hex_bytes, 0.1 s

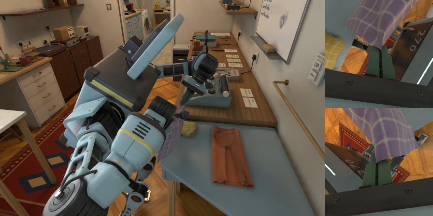R -30 471 578, -8 80 60, 34 58 -74, 2. L 82 471 766, -55 80 -25, -80 -59 -10, 2. Base. Camera 1459, -2 55 84, 100 4 0

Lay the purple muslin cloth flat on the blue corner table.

7FB82F83B800800800F8B7F87D183980F804806F99800800800
